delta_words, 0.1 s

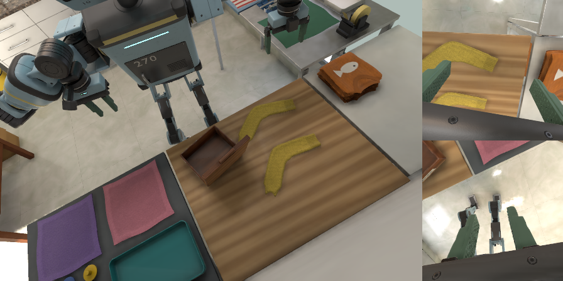R -441 502 421, 0 100 -1, -96 0 -27, 40. L 152 557 660, 0 100 0, 96 0 28, 110. Base. Camera 817, -17 87 47, 98 19 0

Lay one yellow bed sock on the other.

R right 1 near 1 tipaway 0 L right 1 near 1 tipaway 0 B520527514
